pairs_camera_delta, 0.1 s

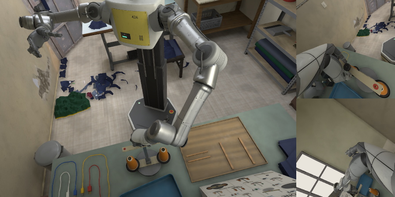R -430 -243 752, 81 36 -47, -56 71 -42, 104, tips 9 -10 133, 25 112 135, 7 113 135, -11 113 131. L -22 214 853, 12 61 79, 94 19 -29, 23, tips 14 -23 134, 17 -78 136, 7 -47 80, -11 -43 72. Base. Camera 1104, -9 -61 -79

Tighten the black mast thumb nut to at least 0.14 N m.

R: position x=+0 y=+0 z=+0 rotation rx=-0.1 ry=+0.0 rz=+0.0 | L: position x=+0 y=-1 z=-1 rotation rx=-3.3 ry=-18.4 rz=-22.1 thumb thumb_x=+0 thumb_y=+0 thumb_z=+0 index index_x=+0 index_y=+1 index_z=+0 middle middle_x=+0 middle_y=+0 middle_z=+0 ring ring_x=+0 ring_y=+0 ring_z=+0 | base forward=+0 left=+0 turn_left=+0.0
